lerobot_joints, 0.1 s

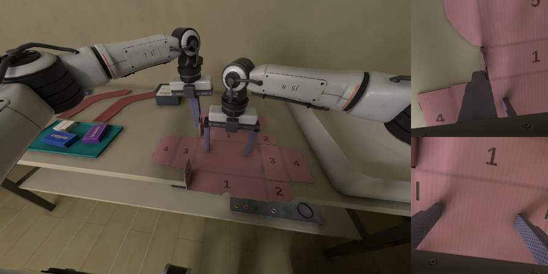R joints 99 11 -96 79 -81 87 -114, 491 -13 15, 1 0 -100, 1 -100 0, 126. L joints 100 18 -93 61 -78 91 -136, 577 108 61, 0 -8 -100, 1 -100 8, 0. Torso joints 195. Base. Head 9 43. Camera 150 12 390, 72 11 -68, 15 -99 0
{"right_j1.pos": 98.7, "right_j2.pos": 10.9, "right_j3.pos": -96.2, "right_j4.pos": 78.6, "right_j5.pos": -81.0, "right_j6.pos": 87.2, "right_j7.pos": -113.7, "right_grip.pos": 98, "left_j1.pos": 100.0, "left_j2.pos": 18.3, "left_j3.pos": -93.2, "left_j4.pos": 61.3, "left_j5.pos": -78.1, "left_j6.pos": 91.3, "left_j7.pos": -136.1, "left_grip.pos": 0, "t1.pos": 195.1, "forward.pos": 0.0, "left.pos": 0.0, "turn_left.pos": 0.0, "pan.pos": 8.6, "tilt.pos": 43.1}

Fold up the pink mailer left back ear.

{"right_j1.pos": 97.8, "right_j2.pos": 10.1, "right_j3.pos": -97.3, "right_j4.pos": 78.0, "right_j5.pos": -81.6, "right_j6.pos": 86.9, "right_j7.pos": -113.5, "right_grip.pos": 100, "left_j1.pos": 97.5, "left_j2.pos": 16.0, "left_j3.pos": -91.7, "left_j4.pos": 60.1, "left_j5.pos": -77.5, "left_j6.pos": 87.6, "left_j7.pos": -135.1, "left_grip.pos": 0, "t1.pos": 194.2, "forward.pos": 0.0, "left.pos": 0.0, "turn_left.pos": 0.0, "pan.pos": 8.6, "tilt.pos": 43.1}
